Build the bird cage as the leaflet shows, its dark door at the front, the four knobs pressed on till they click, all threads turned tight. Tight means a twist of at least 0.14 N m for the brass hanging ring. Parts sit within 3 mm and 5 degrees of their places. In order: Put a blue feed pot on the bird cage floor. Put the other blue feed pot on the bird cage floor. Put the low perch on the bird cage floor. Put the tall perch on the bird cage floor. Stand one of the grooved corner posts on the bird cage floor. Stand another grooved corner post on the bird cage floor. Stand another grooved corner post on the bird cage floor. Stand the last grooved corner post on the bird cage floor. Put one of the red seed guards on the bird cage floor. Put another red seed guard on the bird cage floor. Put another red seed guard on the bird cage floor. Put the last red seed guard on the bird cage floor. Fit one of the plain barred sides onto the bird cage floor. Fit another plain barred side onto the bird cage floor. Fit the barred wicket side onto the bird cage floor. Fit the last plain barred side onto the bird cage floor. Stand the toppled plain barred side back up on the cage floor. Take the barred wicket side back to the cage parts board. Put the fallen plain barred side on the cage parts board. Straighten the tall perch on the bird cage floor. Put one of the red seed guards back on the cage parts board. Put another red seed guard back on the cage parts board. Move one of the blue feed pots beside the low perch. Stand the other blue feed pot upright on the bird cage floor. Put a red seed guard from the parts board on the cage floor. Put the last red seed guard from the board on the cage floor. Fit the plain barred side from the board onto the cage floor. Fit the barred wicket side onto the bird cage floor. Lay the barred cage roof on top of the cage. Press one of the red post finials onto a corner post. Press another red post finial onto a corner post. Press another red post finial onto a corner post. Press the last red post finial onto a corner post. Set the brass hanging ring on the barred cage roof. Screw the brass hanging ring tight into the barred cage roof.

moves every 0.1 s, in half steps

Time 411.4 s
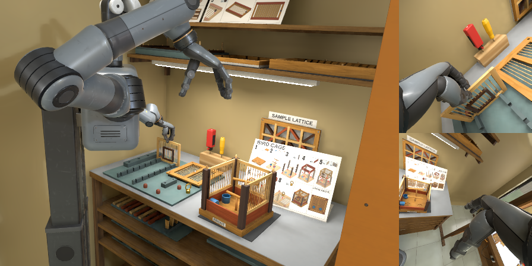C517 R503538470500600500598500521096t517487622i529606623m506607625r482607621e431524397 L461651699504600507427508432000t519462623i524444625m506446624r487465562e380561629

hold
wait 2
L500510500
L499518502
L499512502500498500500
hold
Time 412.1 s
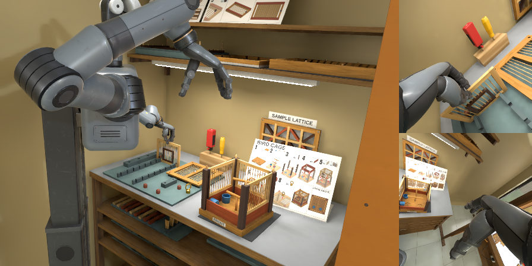C517 R503538470500600500598500521096t517487622i529606623m506607625r482607621e431524397 L461653700504600508428508431000t519462623i524444625m506446624r487465562e381564629

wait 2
L500504500t503477490i499514494m500511494
Lt501492497i500505498m500504498
Lt500501500i500499500m500499500
Lt500501500i500499500m500499500
Lt500501500i500498500m500498500
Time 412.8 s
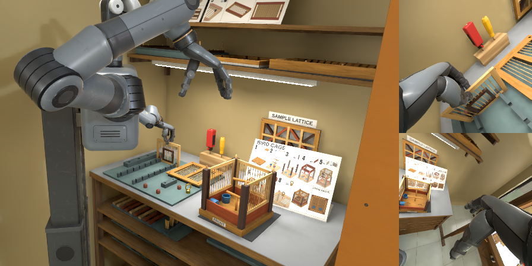C517 R503538469500600500598500521096t517487622i529606623m506607625r482607621e431524397 L461653699504600508428508431004t519464623i524442625m506445624r487465562e381564629

Lt500502500i500498500m500498500
Lt500505500i501494500m500493500r500499501
Lt499506500m500493500r500497503
Lt499504501
Li500499500r500497503
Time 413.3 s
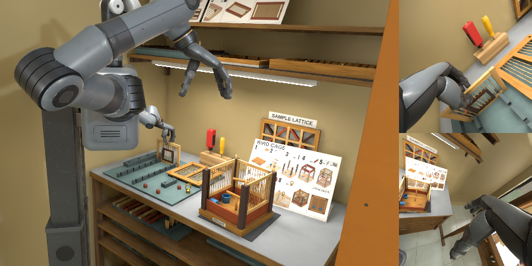C517 R503538470500600500598500521096t517487622i529606623m506607625r482607621e431524397 L461653699504600507428508431017t518470623i525436625m506437624r487462564e381564629

L500496500t499500501r500498502
L500480500t499500500
L502462497500502500500m500500501r500499501
L516458482500506500500
L531464465499510502500
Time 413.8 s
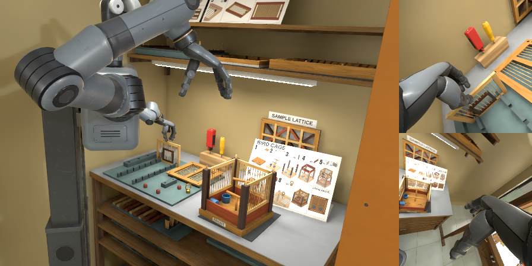C517 R503538470500600500598500521096t517487622i529606623m506607625r482607621e431524397 L462647698504600507427508433017t517470624i525436625m506437625r487460567e379559629

L548478446498518503500
L562490429496524505500
L567500423496526505500
L567502423496526502500
L567500423496528502500
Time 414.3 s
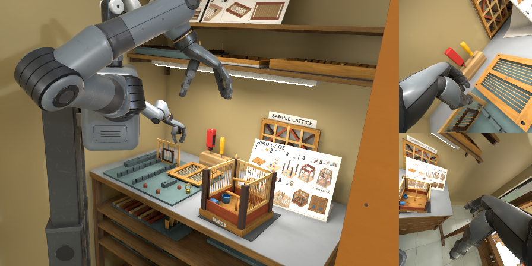C517 R503538470500600500598500521096t517487622i529606623m506607625r482607621e431524397 L478644679502600504414504449017t517470624i525436625m506437625r487460567e384554633

L567500420498530503500e541478523
L564498421498532503500e547478525
Re498500499 L565496419498532503500e549478521
L564492418498532503500
L561488418499534502500
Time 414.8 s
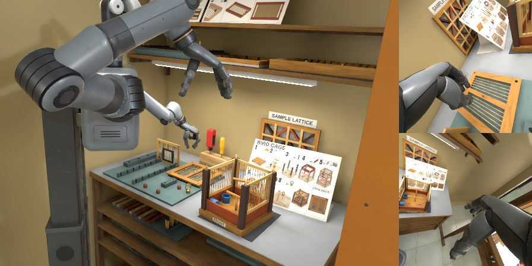C517 R503538470500600500598500521096t517487622i529606623m506607625r482607621e431524397 L496643657500600502403500477017t517470624i525436625m506437625r487460567e397549639

L556488417497534500500
L555484416497536500500
L550480415500536500500
L549476414500534500500
L546476412498534499500
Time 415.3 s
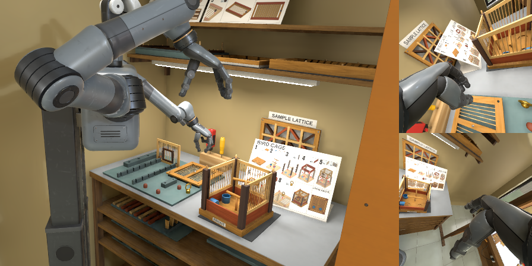C517 R503538470500600500598500521096t517487622i529606623m506607625r482607621e431524397 L511638634500600502401499511017t517470624i525436625m506437625r487460567e409547642

L542474409497534498500
L540472410498534499500
L538468411498536499500
L538466411497536498500
L536466412497534498500
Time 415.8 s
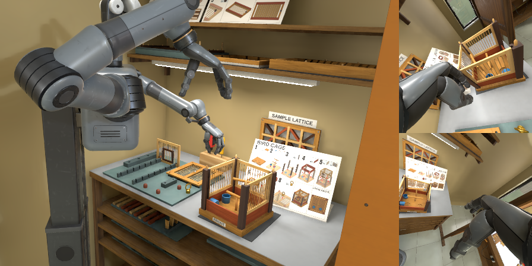C517 R503538470500600500598500521096t517487622i529606623m506607625r482607621e431524397 L522630609502600500410501543017t517470624i525436625m506437625r487460567e418555643

L534468411497534498500
L533472415496534495500
L530486423496532495500
L523500435497526498500
L513518462498516499500
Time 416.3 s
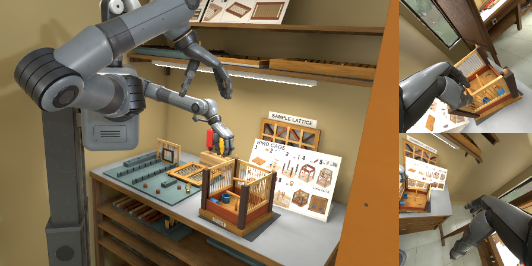C517 R503538469500600500598500521096t517487622i529606623m506607625r482607621e431524397 L531625587504600497427505568017t517470624i525436625m506437625r487460567e431566641

L506526489
L501518498
hold
hold
hold
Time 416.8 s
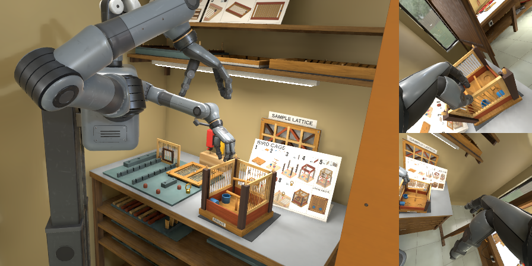C517 R503538470500600500598500521096t517487622i529606623m506607625r482607621e431524397 L532629585504600496428506570017t517470624i525436625m506437625r487460567e433568640

L500500500
hold
hold
hold
L499518502498500499500
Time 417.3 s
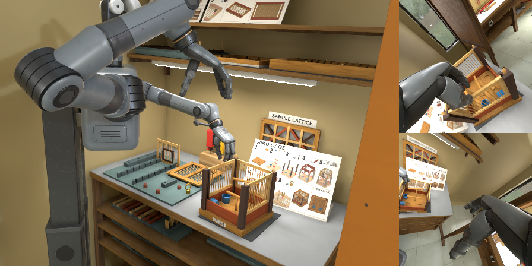C517 R503538470500600500598500521096t517487622i529606623m506607625r482607621e431524397 L532629585505600496428506570017t517470624i525436625m506437625r487460567e433568640

L499534502
L497536500498500499500
L500530500
L500518500
hold
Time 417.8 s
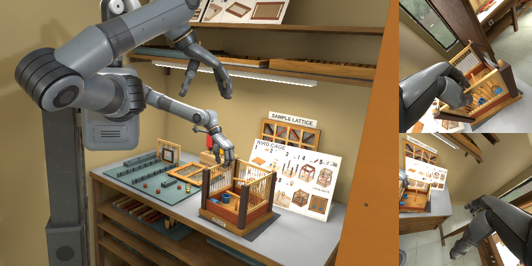C517 R503538470500600500598500521096t517487622i529606623m506607625r482607621e431524397 L531637585505600495428507570017t517470624i525436625m506437625r487460567e432572639

hold
hold
Lt500496500i500503500m500504500
Lt500494500i499506500m500506500
Lm500506500
Lt500495500i499506500m500506500
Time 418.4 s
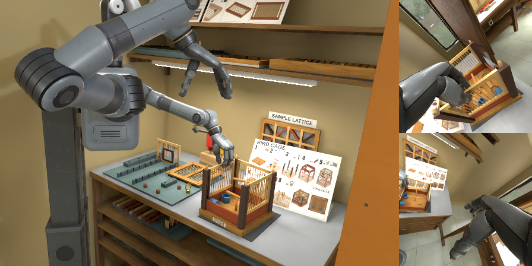C517 R503538470500600500598500521096t517487622i529606623m506607625r482607621e431524397 L531637585505600495428507570007t517465624i525442625m506442625r487460567e432572639

Lt500495500i499506500m500506500
Lt500499500i499506500m500501500
Lt501492497i500504498m500504497r500500499
Lt502479492i499508496m500509495r500500497
Lt504468485i499514493m500515492
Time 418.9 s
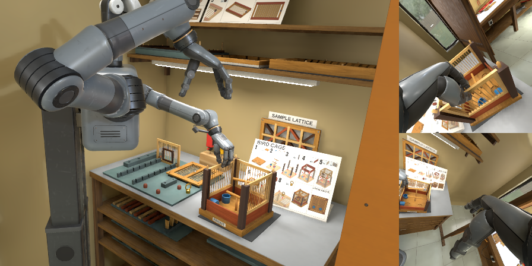C517 R503538470500600500598500521096t517487622i529606623m506607625r482607621e431524397 L531637585505600495428507570002t517463624i524445625m506445625r487460565e432572639

Lt505467483i499516492m500516491r500500497
Lt505468484i499517492r500500497
Lr500500497
Lm500517491r500500497
Lr500500497
hold
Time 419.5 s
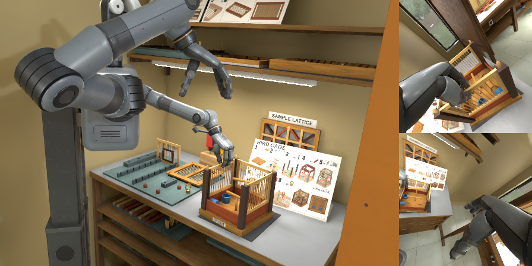C517 R503538470500600500598500521096t517487622i529606623m506607625r482607621e431524397 L531637585505600495429507570001t517462623i524445624m506445625r487460560e432572639

Lt506469485r500504501
Lr500503501
Lr500503501
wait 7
L500480500
L500460500
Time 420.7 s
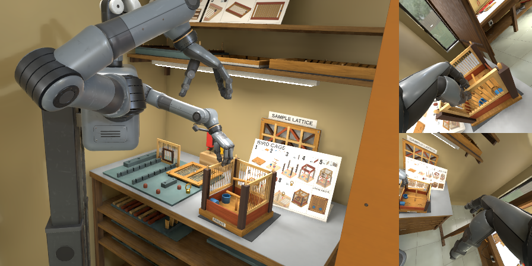C517 R503538470500600500598500521096t517487622i529606623m506607625r482607621e431524397 L531634585505600495429507570001t517462623i524445624m506445625r487464561e432571639

L499450502
L499446502
L498446499
L498446499
L500448500
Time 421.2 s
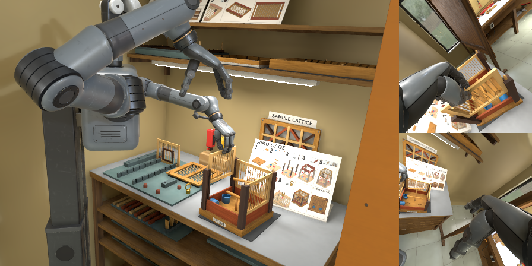C517 R503538470500600500598500521096t517487622i529606623m506607625r482607621e431524397 L531620585505600495428507569001t517462623i524445624m506445625r487464561e431564641

L500448500
L500448500
L500448500
L500448500
L500448500
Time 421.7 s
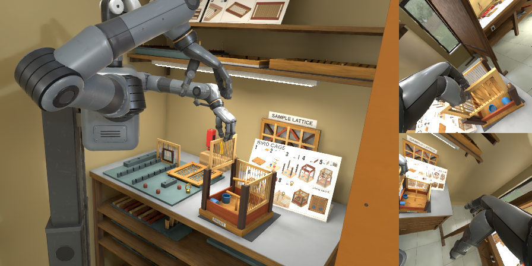C517 R503538470500600500598500521096t517487622i529606623m506607625r482607621e431524397 L531605585505600495428507569001t517462623i524445624m506445625r487464561e431558643

L499448502499502502500
L494450505499504502500
L470472520498512499500
L444498538497524498500
L427520551497530498500e436446499
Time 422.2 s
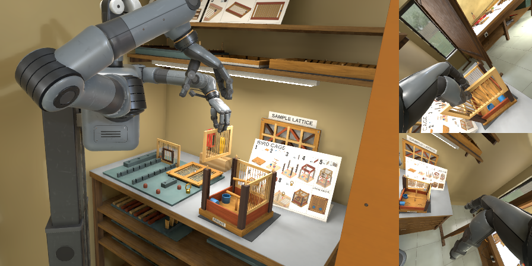C517 R503538469500600500598500521096t517487622i529606623m506607625r482607621e431524397 L523598591506600493438509578000t517462623i524445625m506446625r487464561e425549644

L419534555497534498500e436446495
L421540556496536499500e449452492
L423540557497536500500e462464491
L421536559497536500500e466480492
L420534560497536500500
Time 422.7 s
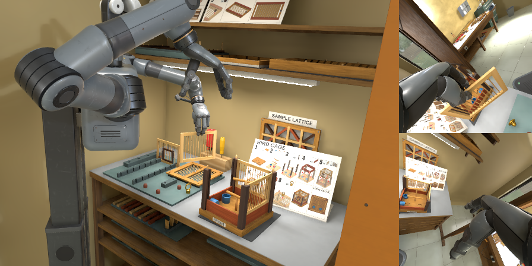C517 R503538469500600500598500521096t517487622i529606623m506607625r482607621e431524397 L501608606505599488467513593000t517462623i524445625m506446625r487464561e411538642

L419532562499536502500
L417530565499536502500
L418530564500536503500e471524496
L421532563500536503500e476516495
L422534564502536501500e481512496
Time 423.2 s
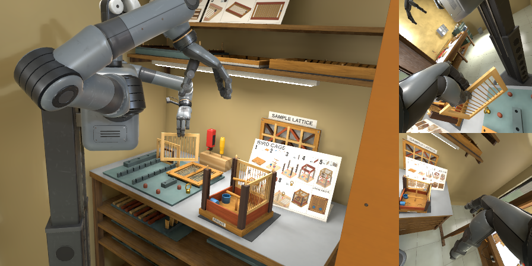C517 R503538470500600500598500521096t517487622i529606623m506607625r482607621e431524397 L479616624501599486500514599000t517462623i524445625m506446624r487464561e402544640

L421534566503536502500e485508496
L421534566503536502500e490504497
L421534566503536502500e490504497
L422534569504536501500e490504497
L424534568504536501500e488506496
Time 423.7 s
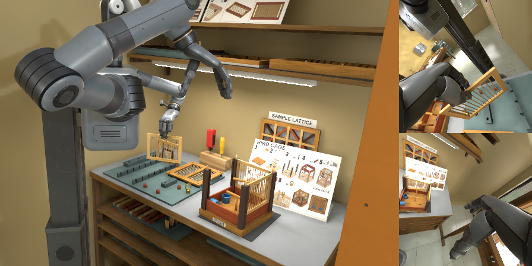C517 R503538470500600500598500521096t517487622i529606623m506607625r482607621e431524397 L458625641497599489533511594000t518462623i524445625m506446624r487464561e398546639

L424534568504536501500e494500498
L426534570504536501500
L426536570506536499500
L429540569506536499500
L437546561504530501500
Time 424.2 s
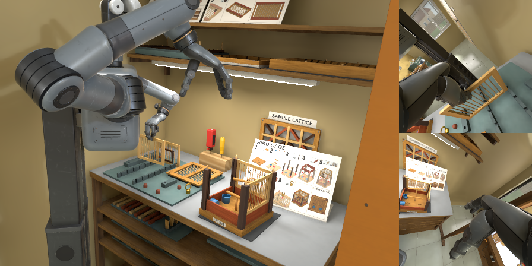C517 R503538470500600500598500521096t517487622i529606623m506607625r482607621e431524397 L439635660496600493562508578000t518462623i524445625m506446624r487464561e396547638

L450552547504524501500
L471548529503514500500
L489538512503506500500
L498522503
hold
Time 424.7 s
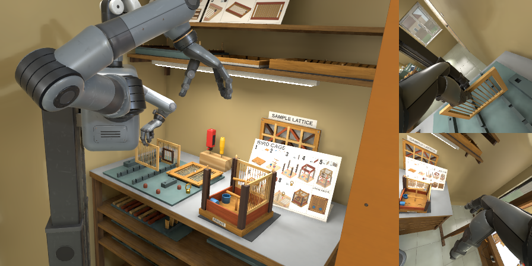C517 R503538470500600500598500521096t517487622i529606623m506607625r482607621e431524397 L434645665495600495569507572000t518462623i524445625m506446624r487464561e396553638

hold
hold
hold
hold
L498508499
L497516498498498499500
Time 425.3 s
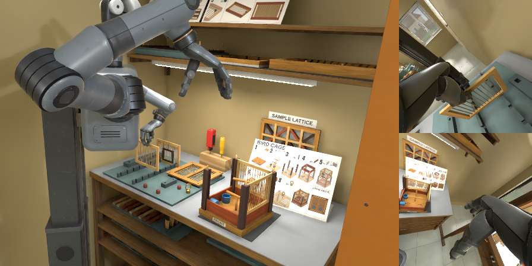C517 R503538470500600500598500521096t517487622i529606623m506607625r482607621e431524397 L434645665495600495569507572000t518462623i524445625m506446624r487464561e396553638

L497516498
L500514500
L500514500
L500512500
L500506500
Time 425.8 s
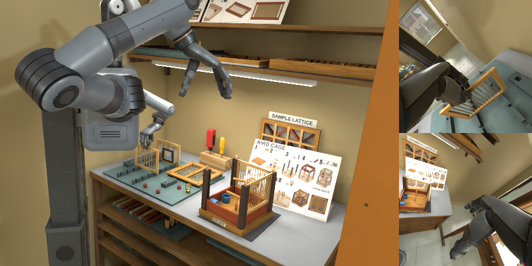C517 R503538470500600500598500521096t517487622i529606623m506607625r482607621e431524397 L433649665496600494568507573000t518462623i524445625m506446624r487464561e397557638

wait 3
L500500500
hold
hold
L500508500
L500516500
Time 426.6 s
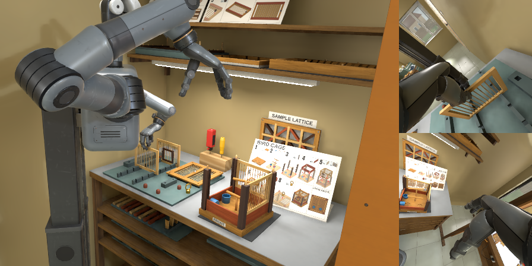C517 R503538470500600500598500521096t517487622i529606623m506607625r482607621e431524397 L433650665496600494568507573000t518462623i524445625m506446624r487464561e397557638

L500516500
L500514500500502500500
hold
hold
hold
Lt502483494i499509497m500508496
